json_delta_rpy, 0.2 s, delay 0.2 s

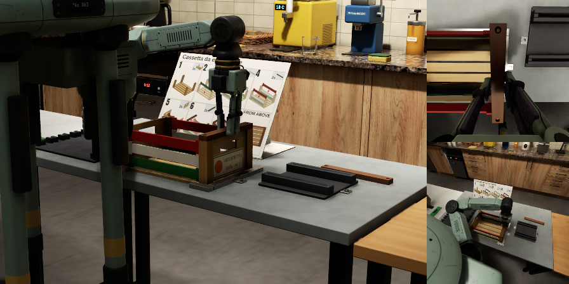R 550 -97 133, 0 -1 -100, 2 -100 1, 25. Base. Camera -872 -1167 522, 77 60 -24, 62 -79 1

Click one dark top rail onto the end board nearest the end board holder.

{"arm": {"grip": 0.31}}
